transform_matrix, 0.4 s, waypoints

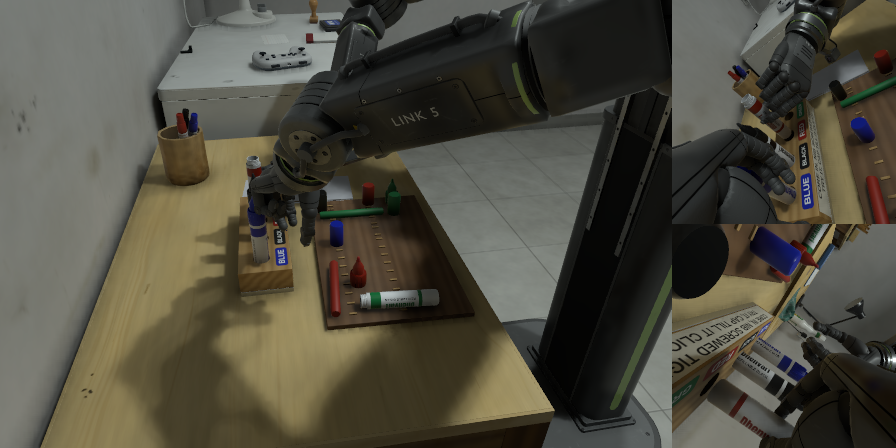R 568 23 856, 96 20 -18, -20 98 1, 9, tips 13 24 105, 13 52 106, 6 38 52, -9 36 47, -18 35 43. L 527 160 857, 0 -2 -100, -41 91 -2, 31, tips 13 -17 104, 20 -61 105, 5 -61 106, -8 -34 55, -18 -33 50. Base. Camera 555 682 1195, -13 -83 -54, -99 16 -1
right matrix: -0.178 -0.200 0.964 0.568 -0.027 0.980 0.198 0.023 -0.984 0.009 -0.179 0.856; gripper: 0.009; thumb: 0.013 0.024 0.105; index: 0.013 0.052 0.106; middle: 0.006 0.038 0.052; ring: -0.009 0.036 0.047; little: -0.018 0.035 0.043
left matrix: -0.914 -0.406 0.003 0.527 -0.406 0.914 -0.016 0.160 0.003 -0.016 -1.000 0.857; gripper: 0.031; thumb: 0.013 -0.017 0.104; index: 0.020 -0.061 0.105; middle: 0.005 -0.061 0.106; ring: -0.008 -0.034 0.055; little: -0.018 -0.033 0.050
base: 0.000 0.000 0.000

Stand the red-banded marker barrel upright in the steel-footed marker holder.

right matrix: -0.183 -0.200 0.963 0.569 -0.020 0.980 0.199 0.024 -0.983 0.017 -0.183 0.855; gripper: 0.000; thumb: 0.014 0.033 0.101; index: 0.014 0.043 0.103; middle: 0.006 0.038 0.053; ring: -0.009 0.035 0.047
left matrix: -0.914 -0.406 0.003 0.527 -0.406 0.914 -0.016 0.160 0.004 -0.016 -1.000 0.857; index: 0.020 -0.062 0.105; little: -0.017 -0.033 0.049
